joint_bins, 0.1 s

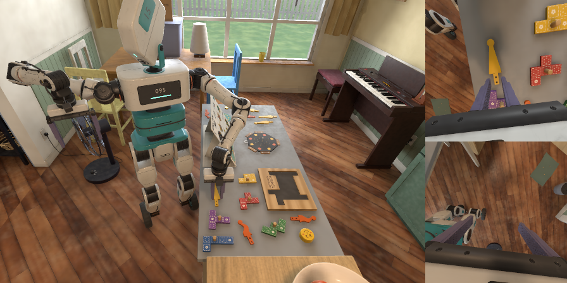R joints 39 115 -11 133 125 -97 35, 240 -370 320, 0 0 -100, 0 -100 0, 128. L joints 80 21 -95 70 84 -79 -151, 546 120 53, 0 0 -100, 37 93 0, 29. Torso joints 395. Base. Camera 1130 -217 917, -70 36 -62, 43 90 3

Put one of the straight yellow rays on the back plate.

128 128 128 128 128 128 128 255 125 127 127 126 126 130 127 59 128 128 128 128
